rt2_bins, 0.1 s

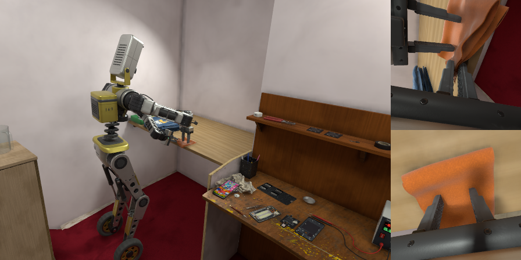R 494 -112 841, 0 0 -100, 11 -99 0, 44. L 424 -80 849, 90 10 -42, -42 -4 -91, 8. Base. Camera -532 -1419 1492, 62 72 -32, 77 -63 6

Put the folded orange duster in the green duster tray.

0 128 128 128 128 128 128 152 127 128 127 128 128 128 247 128 128 128
